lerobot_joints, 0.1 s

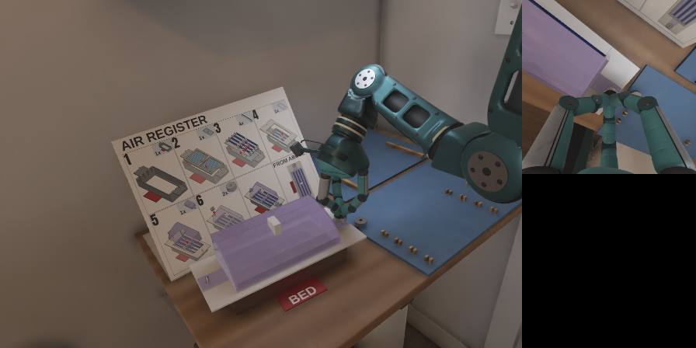R joints -3 -1 106 45 -106 95, 359 96 87, 0 5 -100, 19 -98 -5, 0, tips 0 -8 148, 6 4 147, -5 3 148. Torso joints 803. Base. Camera -157 422 525, 83 -27 -49, -37 -92 -12
{"j1.pos": -3.0, "j2.pos": -0.6, "j3.pos": 106.4, "j4.pos": 44.7, "j5.pos": -106.4, "j6.pos": 95.2, "grip.pos": 0, "thumb_x.pos": 0.0, "thumb_y.pos": -7.5, "thumb_z.pos": 147.9, "index_x.pos": 6.1, "index_y.pos": 3.5, "index_z.pos": 147.3, "middle_x.pos": -4.6, "middle_y.pos": 2.7, "middle_z.pos": 148.3, "t1.pos": 803.2, "forward.pos": 0.0, "left.pos": 0.0, "turn_left.pos": 0.0}

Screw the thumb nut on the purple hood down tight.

{"j1.pos": -3.0, "j2.pos": -0.6, "j3.pos": 104.7, "j4.pos": 44.4, "j5.pos": -105.5, "j6.pos": 93.6, "grip.pos": 0, "thumb_x.pos": 0.0, "thumb_y.pos": -11.5, "thumb_z.pos": 148.9, "index_x.pos": 7.1, "index_y.pos": 4.5, "index_z.pos": 148.3, "middle_x.pos": -3.6, "middle_y.pos": 2.7, "middle_z.pos": 148.3, "t1.pos": 803.2, "forward.pos": 0.2, "left.pos": 0.0, "turn_left.pos": 0.0}
